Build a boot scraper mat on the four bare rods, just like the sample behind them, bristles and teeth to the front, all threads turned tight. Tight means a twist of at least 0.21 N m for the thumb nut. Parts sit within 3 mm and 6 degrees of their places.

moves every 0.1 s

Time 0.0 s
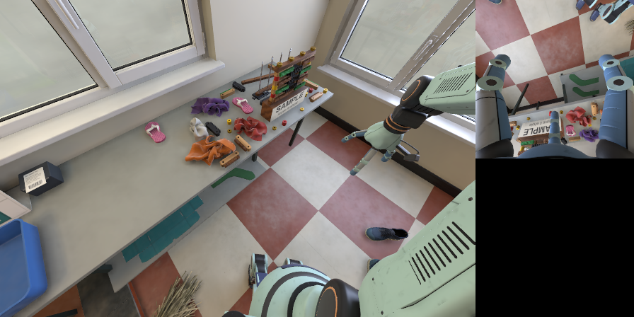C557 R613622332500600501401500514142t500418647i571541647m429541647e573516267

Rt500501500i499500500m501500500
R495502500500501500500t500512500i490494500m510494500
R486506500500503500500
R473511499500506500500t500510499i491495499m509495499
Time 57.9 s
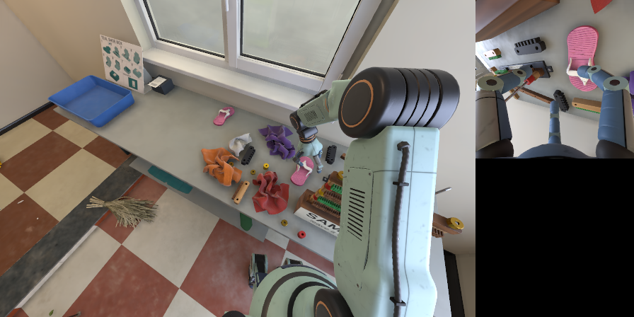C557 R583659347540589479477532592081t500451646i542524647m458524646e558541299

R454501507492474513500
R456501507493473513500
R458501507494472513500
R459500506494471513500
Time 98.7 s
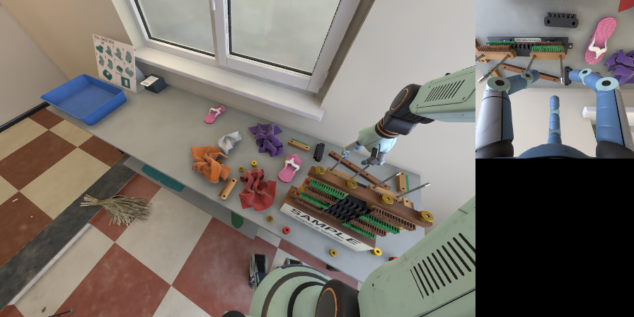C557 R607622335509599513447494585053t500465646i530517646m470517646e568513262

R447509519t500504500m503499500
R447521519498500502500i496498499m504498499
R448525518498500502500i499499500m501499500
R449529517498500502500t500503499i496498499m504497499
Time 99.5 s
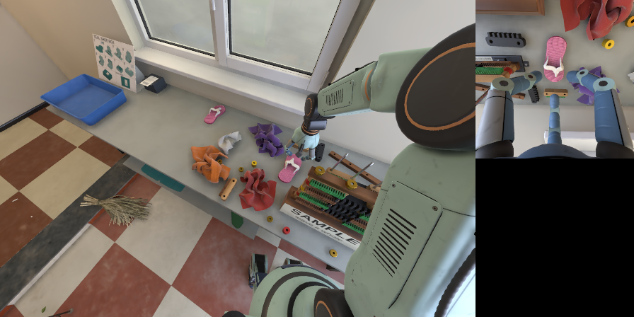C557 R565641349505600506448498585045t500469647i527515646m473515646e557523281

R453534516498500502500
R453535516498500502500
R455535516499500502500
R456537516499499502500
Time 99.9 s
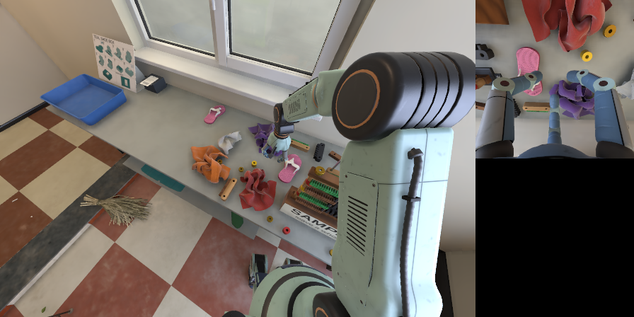C557 R544656356503600502448500585045t500469647i527515646m473515646e548535294

R457538516499499502500
R466537513499500502500
R475536509
R486527506
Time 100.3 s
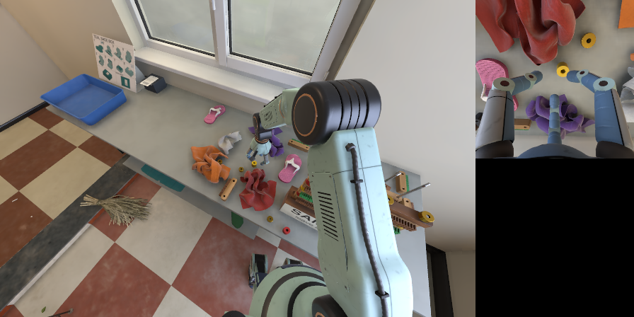C557 R526675362501600499447501585045t500469647i527515646m473515646e540549304

R494516503
R498507501
hold
hold
hold
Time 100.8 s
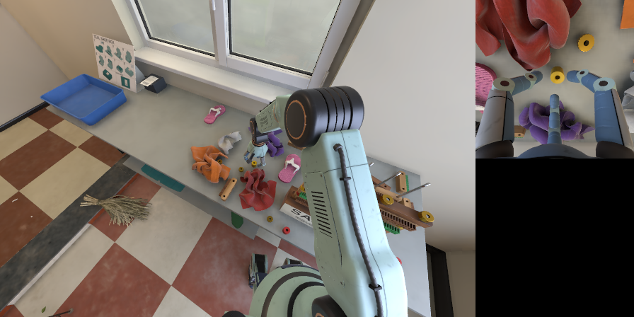C557 R524679363500600500447500585045t500469647i527515646m473515646e539553305

R499503501
R497507502
R497512502
R498514502500500501500
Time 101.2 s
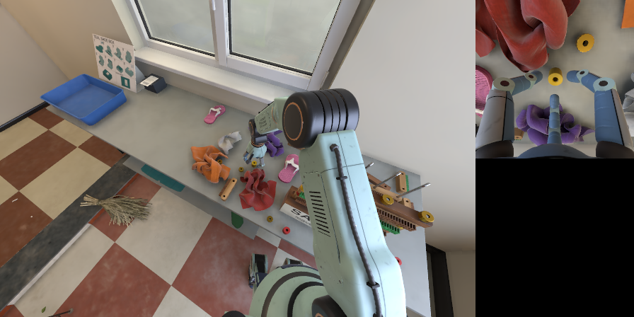C557 R523682364500600500447500585045t500469647i527515646m473515646e538555307

R499514501
R500511500t500507500i495498501m504498501
R500507499t500513500i490495501m510495501
R500503500t500513499i490495500m510495500
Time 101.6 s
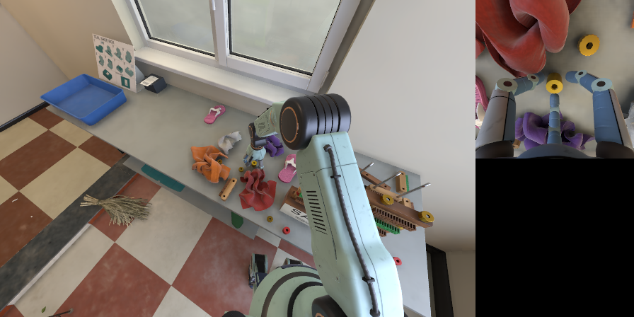C557 R523687364500600500447500585036t500475647i523513647m476513647e538559308

R500502500t500506499m510495499
Rt500504499i494497499
Ri496498498m504498498
Rt500506497i492495496m507496496
Rt500507497i491495495m509495495
Ri491495496
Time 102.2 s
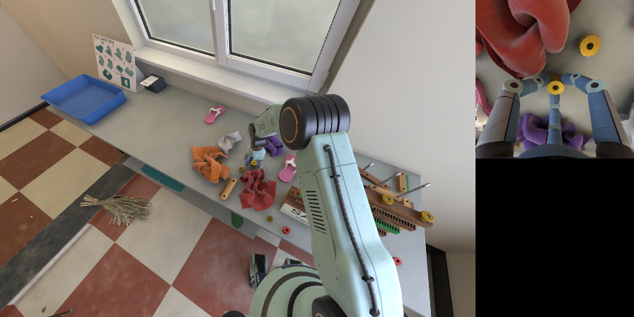C557 R523687364500600500447500585023t500482646i518510647m482510646e538559308

hold
hold
R504490499
R509480498
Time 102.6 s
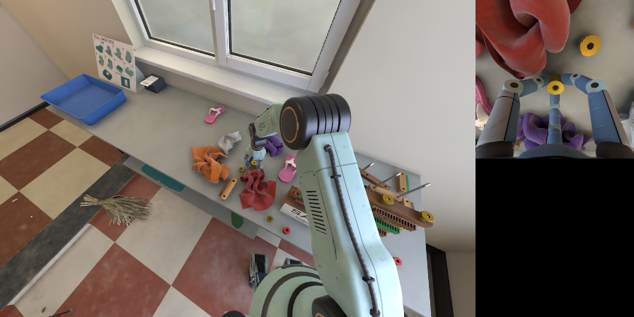C557 R524686363500600500447500585023t500482646i518510647m482510646e538558308

R521468495
R532460491
R542458488
R547460487
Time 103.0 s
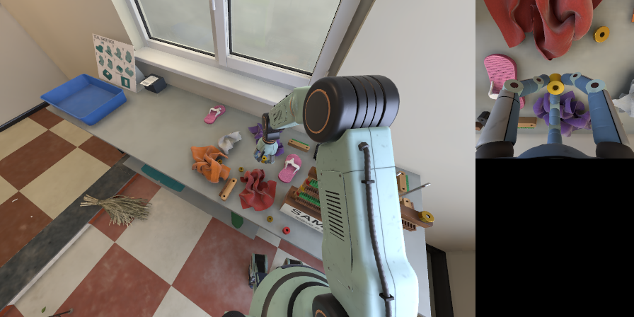C557 R537670360499600501447499585023t500482646i518510647m482510646e546544301

R549463487
R551463486
R550463486
R549463487
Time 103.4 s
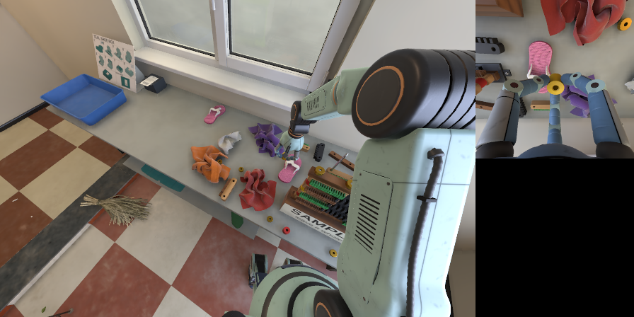C557 R559653354499600501447499585023t500482646i518510647m482510646e557531290

R550463487
R550463487
R550462487
R550463487499500499500
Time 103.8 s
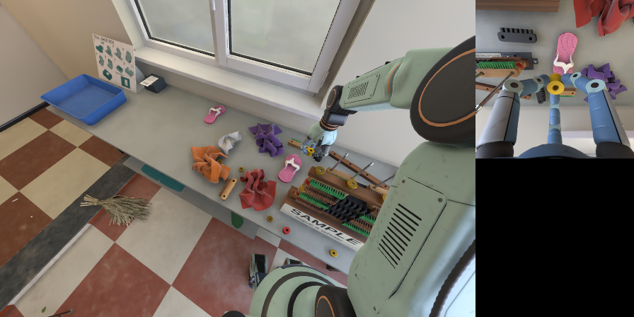C557 R580637348499600501447499585023t500482646i518510647m482510646e565523279

R550463487
R549464487
R544467489
R537473491
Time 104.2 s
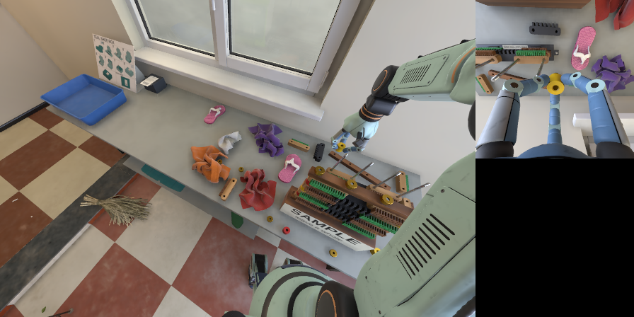C557 R601621343500600500447499585023t500482646i518510647m482510646e570518272

R526481494
R515489496
hold
R502499500
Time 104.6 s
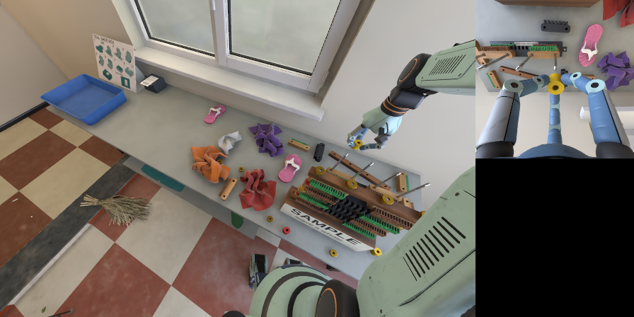C557 R609615341500600500447500585023t500482646i518510647m482510646e572518270

R500500500499500500500
R500500500
Rm507495496
R500502500
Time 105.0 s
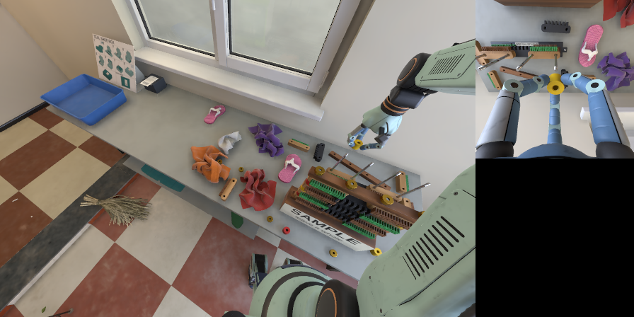C557 R609615341500600499447501585023t500482646i518510647m482510646e573518270

R499509500
R499517500
R499519500499500500500
R499517500
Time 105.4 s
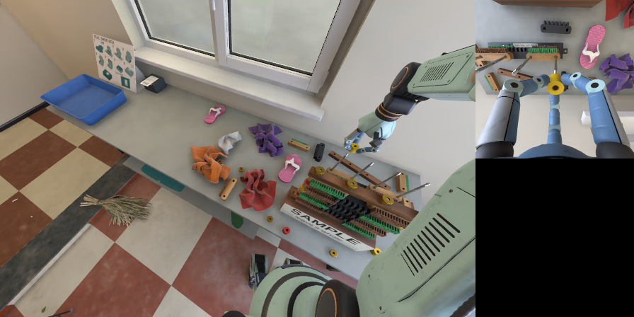C557 R609621341500600498447501585023t500482646i517510646m482510646e573519272

R499513500
R500509500
R500507500
R500508500m508496497
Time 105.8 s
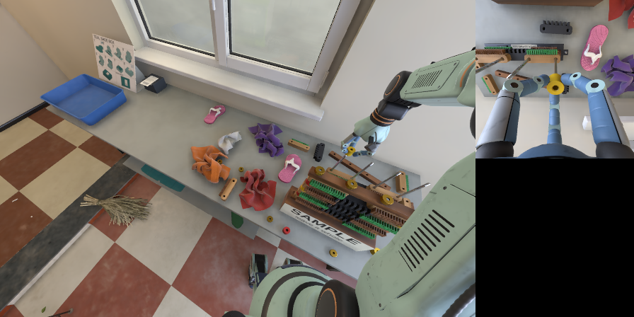C557 R609626341500600498447501585023t500482646i517510646m482510646e574521274

R500510500
R500512500500500499500
R499513500500501494500
R498514500501501489500
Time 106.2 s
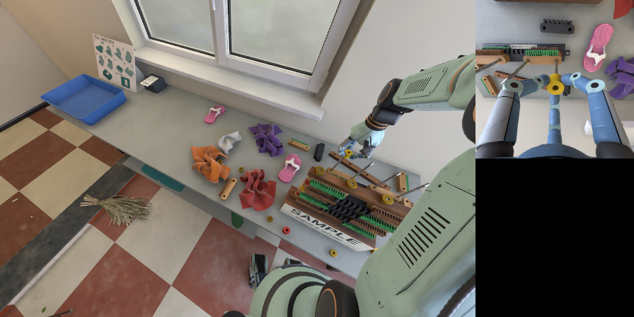C557 R609631341504600498448503585023t500482646i517510646m482510646e574522276

R498513500501500486500
R498513500501499485500t500505498i493496497m507496498
R498513500501500485500t500504498i494497497m505497498
R499513499501500485500i494497498m506497498
